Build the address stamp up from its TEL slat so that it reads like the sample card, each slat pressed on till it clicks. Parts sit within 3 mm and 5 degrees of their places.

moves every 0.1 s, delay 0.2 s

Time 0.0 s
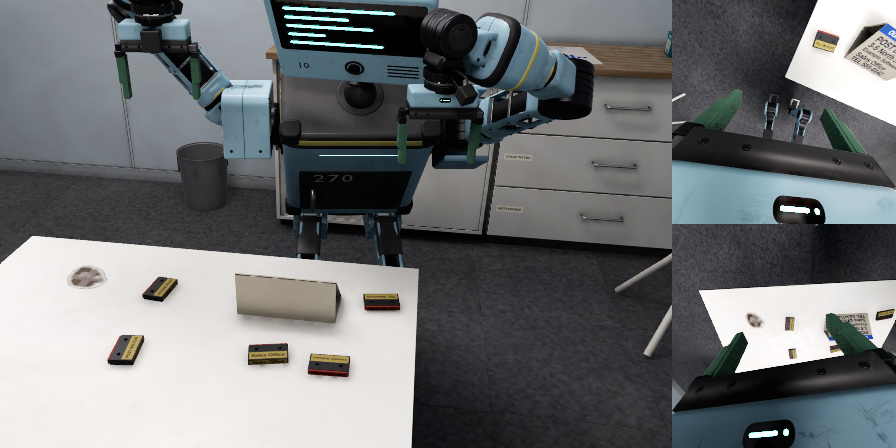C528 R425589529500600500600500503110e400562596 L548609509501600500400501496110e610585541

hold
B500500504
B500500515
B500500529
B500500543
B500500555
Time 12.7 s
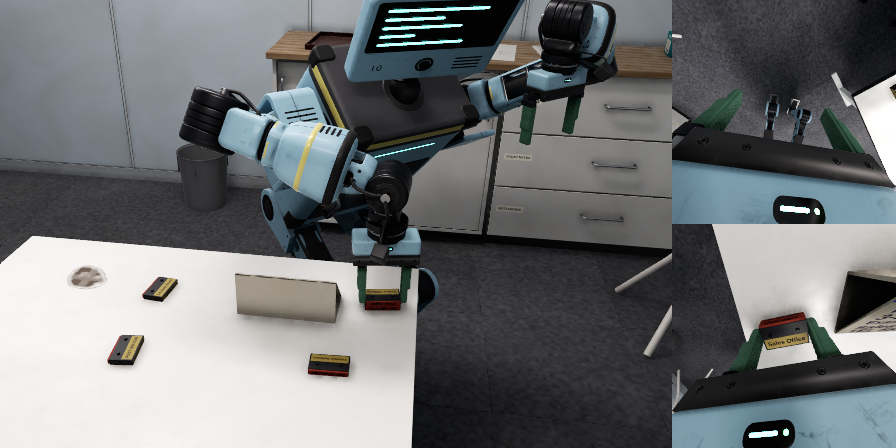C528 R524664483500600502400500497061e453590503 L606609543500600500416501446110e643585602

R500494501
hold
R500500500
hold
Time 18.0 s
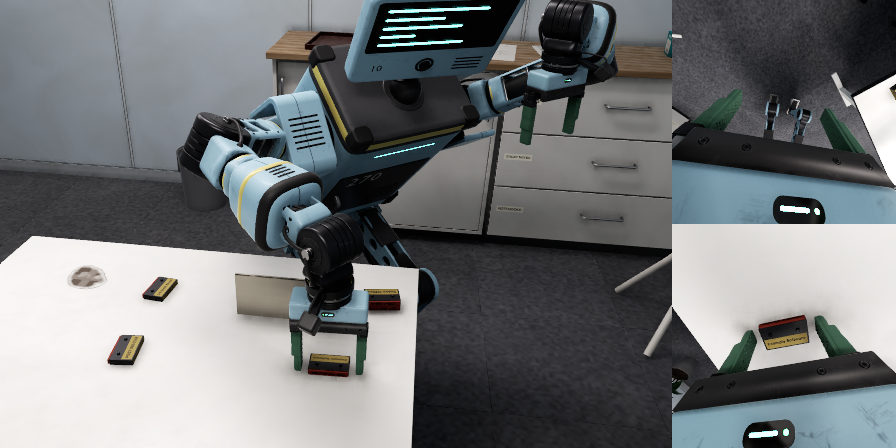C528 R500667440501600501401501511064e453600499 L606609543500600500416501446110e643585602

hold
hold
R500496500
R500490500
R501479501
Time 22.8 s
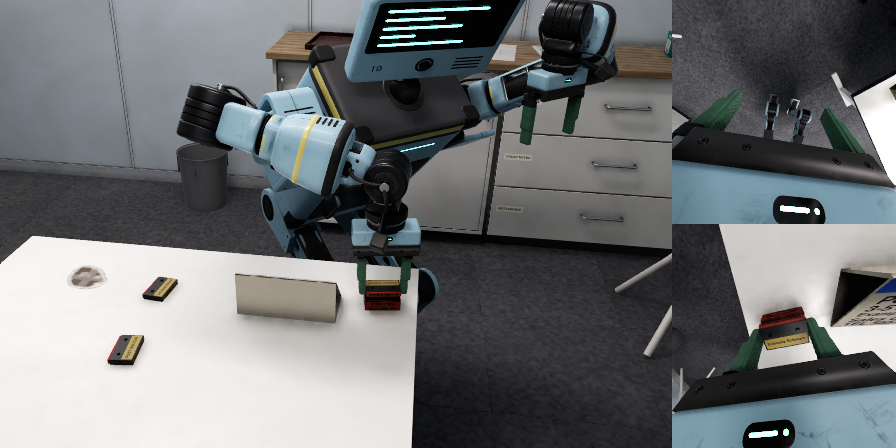C528 R524660483501600501400501498061e452589505 L606609543500600500416501446110e643585602

R500505500
R500507500
R500508500
R500510500
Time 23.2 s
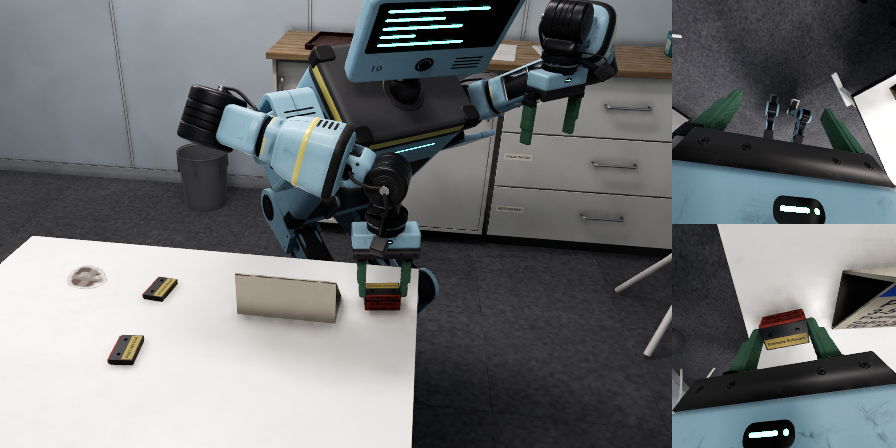C528 R524662483501600501400501498061e452590504 L606609543500600500416501446110e643585602

R500513500501500500500
R500514500
hold
hold
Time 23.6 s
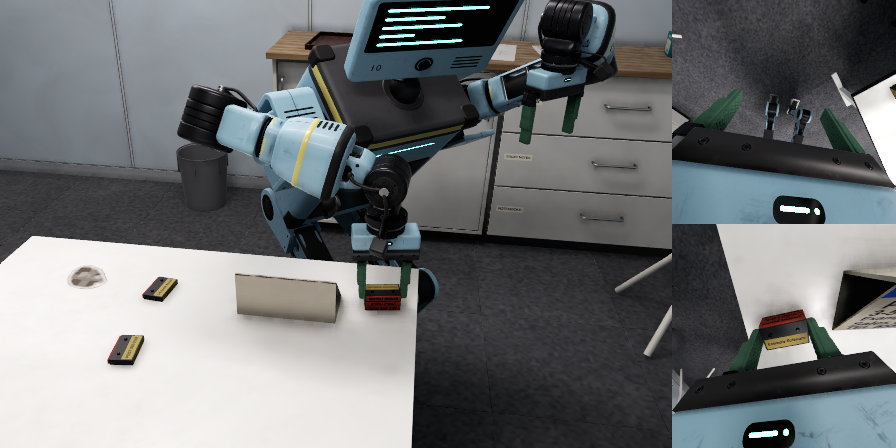C528 R524662483501600501400501498061e452590504 L606609543500600500416501446110e643585601

R500507500
R500501500
R500497500
R500494500
R500494500
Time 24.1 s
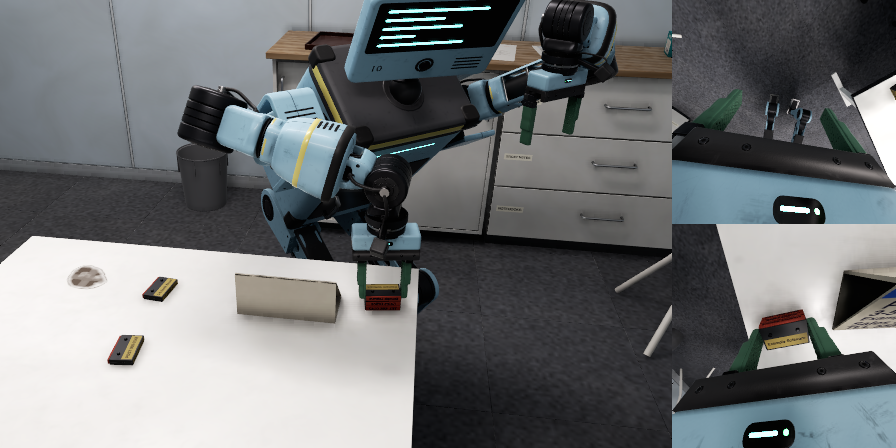C528 R524661483501600502400501498061e452590504 L606609543500600500416501446110e643585602

hold
hold
R500502500
R500504500
R500504500
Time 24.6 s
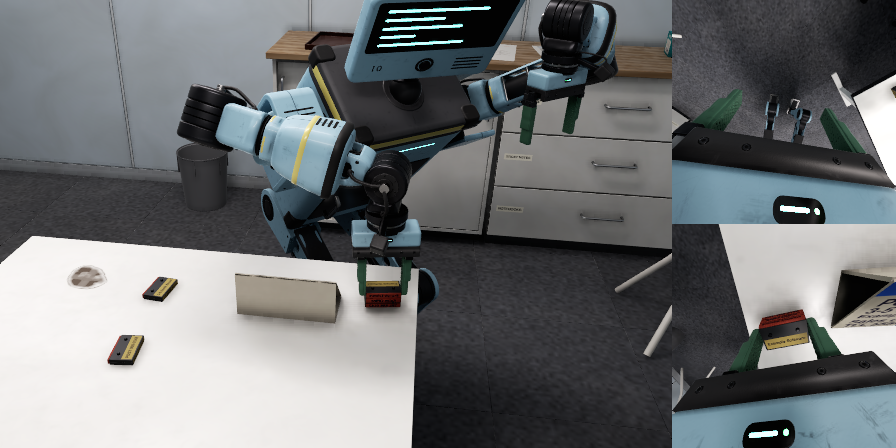C528 R524660483501600502400501498061e452589504 L606609543500600500416501446110e643585602

R500503500500500500521
hold
hold
hold
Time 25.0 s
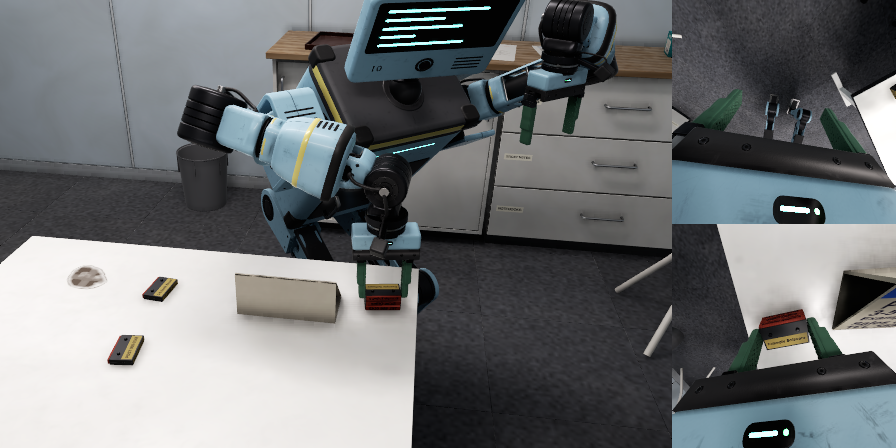C528 R524662483501600502400501498082e452590504 L606609543500600500416501446110e643585602

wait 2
R500496500
R500490500
R500480500
R500472500
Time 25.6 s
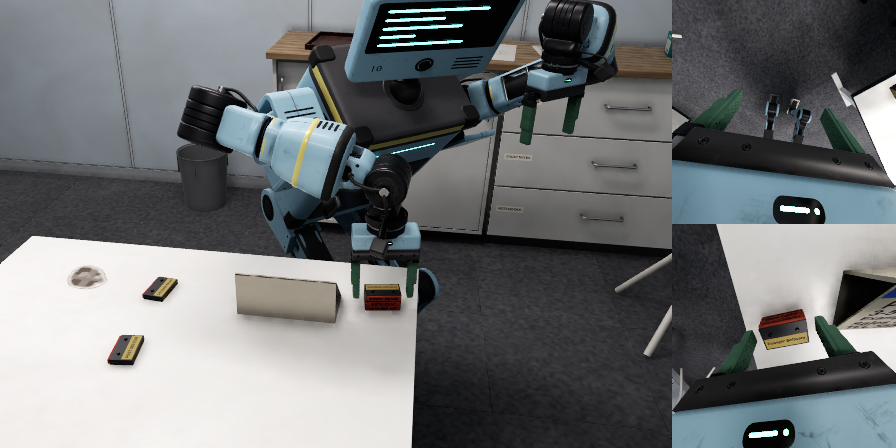C528 R524661483501600502400501498082e452589505 L606609543500600500416501446110e643585602

R500467500
R499465500
R494469501500503500500
R487475501500507500500
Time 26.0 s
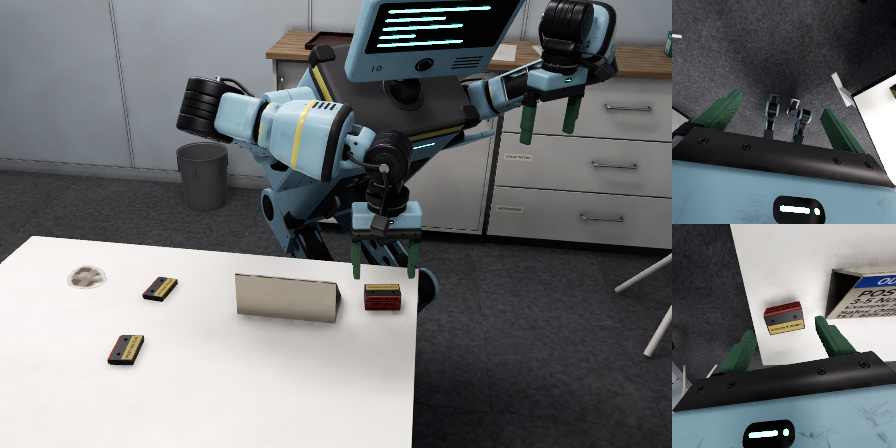C528 R524648483501600501400501498082e451585507 L606609543500600500416501446110e643585602

R475484501500513500500
R463492502500519501500
R450497503500525501500
R442499503500530501500
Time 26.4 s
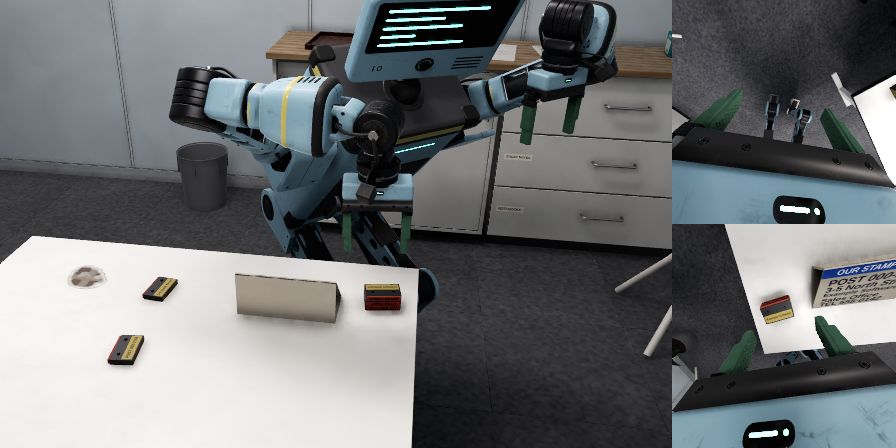C528 R513639484501600501401501517082e442584512 L606609543500600500416501446110e643585602

R439500503500532500500
R438500504500532501500
R437500504501532501500
R441501504501530501500
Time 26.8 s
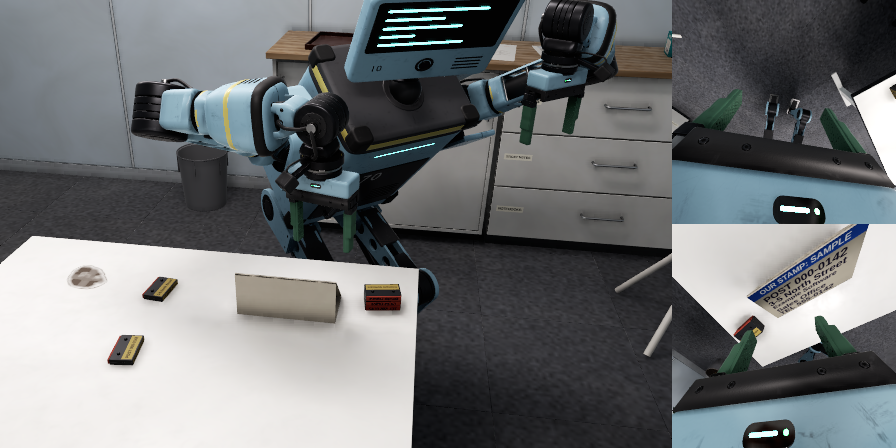C528 R488638486502600500419502559082e420599520 L606609543500600500416500446110e643585602

R461501503501520501500
R482501501500510502500
R493500500500504502500
R495500501500503501500
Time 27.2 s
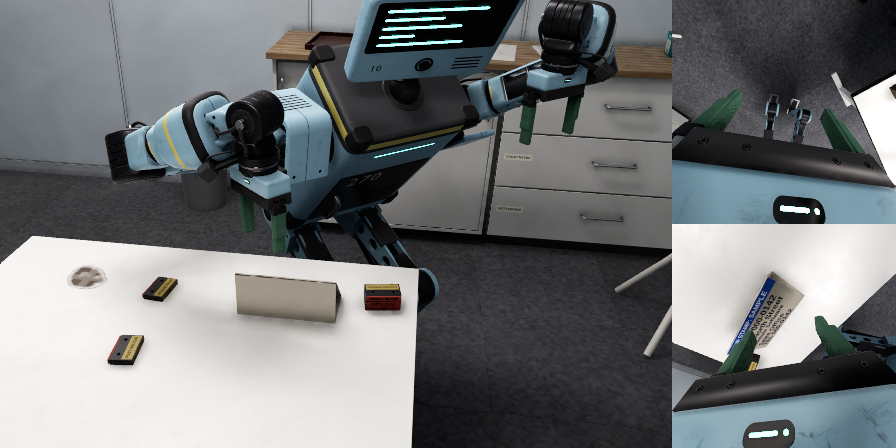C528 R471639488502600500440501580082e411617524 L606609543500600500416501446110e643585602

R494499501500503500500
R494499500500502500500e497500503 Le500501500
R494499500500503501500e497495505
R493499500500503501500e495498506
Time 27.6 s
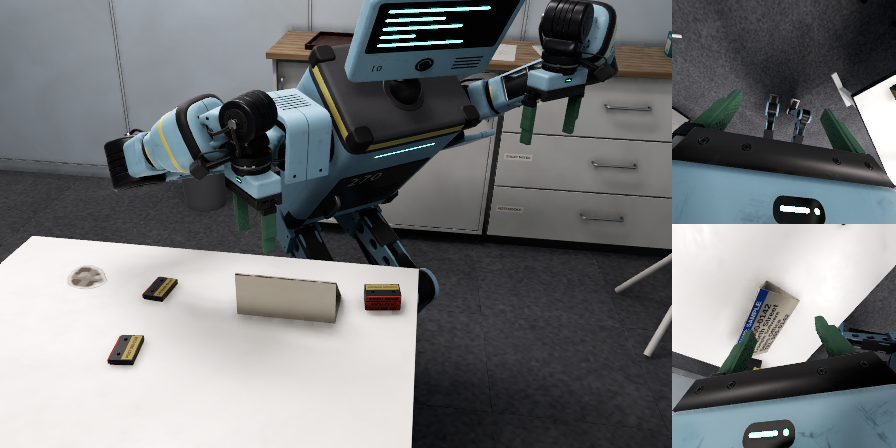C528 R469639488501600500444501583082e411619525 L606609543500600500416501446110e643585602

R493500501500503500500e495500506
R495501500500503500500e495492508
R496500500500503500500e494483512
R495500501e494478515
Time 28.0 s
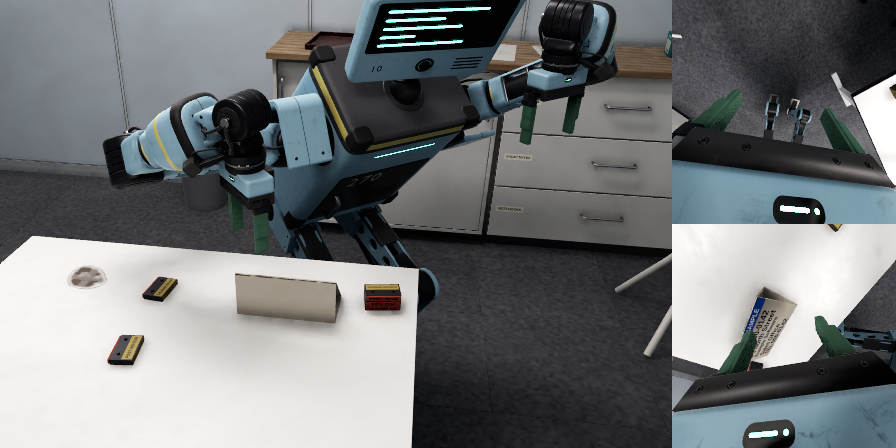C528 R467638488501600500447500585082e409617528 L606609543500600500416501446110e643585601

R493500501500503500500e493479517
R493500500500504500500e495481515
R494499500500503500500e496488511
R495500500500503500500e497493508
